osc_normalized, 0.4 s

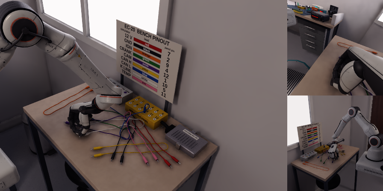R 480 11 3, -32 2 -95, 7 100 0, 0, tips 24 57 154, 27 74 156, 9 61 101, -14 57 90, -30 56 81. Base. Camera 54 -709 778, 64 52 -57, 66 -75 6

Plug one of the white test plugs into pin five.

[-0.120, 0.008, -0.011, 0.000, 0.000, 0.000, 1.00, -0.018, -0.089, 0.059, -0.024, 0.083, 0.063, 0.001, 0.001, -0.029, 0.001, 0.003, -0.026, -0.001, 0.006, -0.020, 0.000, 0.000, 0.000]
